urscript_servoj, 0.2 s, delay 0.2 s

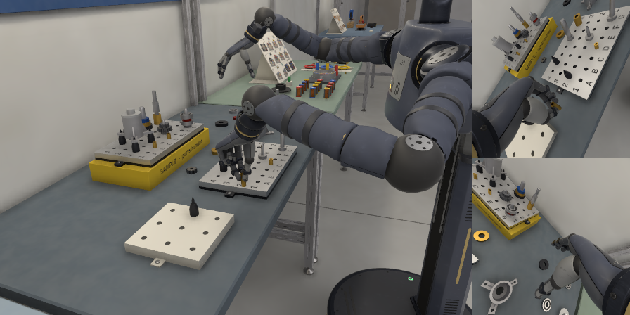R joints 75 52 -52 97 61 -87 34, 610 -300 221, 0 0 -100, 100 0 0, 96, tips 15 -12 123, 21 106 124, 4 106 125, -13 107 122, -28 104 102. L joints 58 61 -52 103 84 -69 -12, 532 269 92, -5 5 -100, -68 73 7, 3, tips 15 -37 124, 24 -57 126, 7 -53 125, -10 -42 60, -21 -40 54. Torso joints 678. Base. Camera 425 1098 504, 13 -91 -40, -99 -12 -4
servoj([1.3177, 0.9152, -0.9039, 1.6843, 1.0680, -1.5202, 0.6003]) # right
rq_move(0) # right
set_thumb([0.015, -0.012, 0.123]) # right
set_index([0.021, 0.106, 0.124]) # right
set_middle([0.004, 0.106, 0.125]) # right
set_ring([-0.013, 0.107, 0.122]) # right
set_little([-0.028, 0.104, 0.102]) # right
servoj([1.0055, 1.0685, -0.9111, 1.8041, 1.4579, -1.2114, -0.2059]) # left
rq_move(246) # left
set_thumb([0.015, -0.037, 0.124]) # left
set_index([0.024, -0.057, 0.126]) # left
set_middle([0.007, -0.053, 0.125]) # left
set_ring([-0.010, -0.042, 0.060]) # left
set_little([-0.021, -0.040, 0.054]) # left
set_torso([0.678])
set_base([0.000, 0.000, 0.0000])

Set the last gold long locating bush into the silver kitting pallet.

servoj([1.0437, 0.9055, -0.9725, 1.9400, 1.3375, -1.3004, -0.0116]) # left
rq_move(255) # left
set_thumb([0.015, -0.042, 0.123]) # left
set_index([0.024, -0.053, 0.124]) # left
set_middle([0.006, -0.051, 0.124]) # left
set_little([-0.021, -0.040, 0.055]) # left
set_base([0.000, 0.000, -0.0004])
